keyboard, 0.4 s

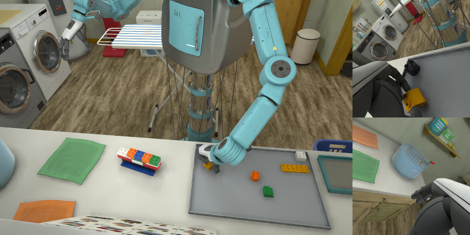R -457 511 993, 0 100 0, -73 0 -69, 96, tips 15 -12 123, 21 106 124, 4 106 125. L 88 782 569, 0 100 0, 61 0 -79, 19, tips 17 -23 106, 17 -70 108, 6 -44 74. Base. Camera 794, -3 68 73, 100 5 0

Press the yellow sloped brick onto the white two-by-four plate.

L> f1 x18 thumb 0 -7 -3 index 2 10 -4 middle 0 1 -1
